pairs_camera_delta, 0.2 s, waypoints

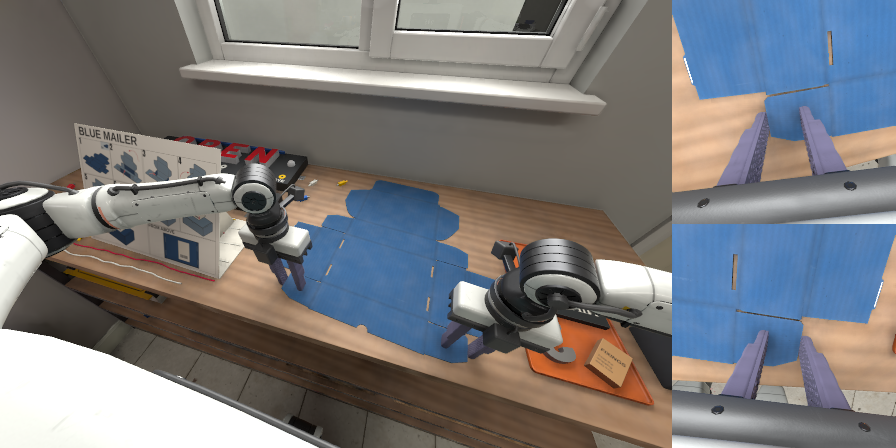R 238 233 447, -3 69 72, 93 29 -24, 38. L -103 132 539, 9 72 69, 92 20 -33, 38. Base. Camera 1275, 0 -70 -71

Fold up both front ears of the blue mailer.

R: position x=+0 y=+3 z=+3 rotation rx=+0.0 ry=+0.0 rz=+0.1 grip=-1 | L: position x=+10 y=-18 z=-18 rotation rx=-0.4 ry=+0.7 rz=-0.6 grip=-1 | base forward=+0 left=+0 turn_left=-0.1
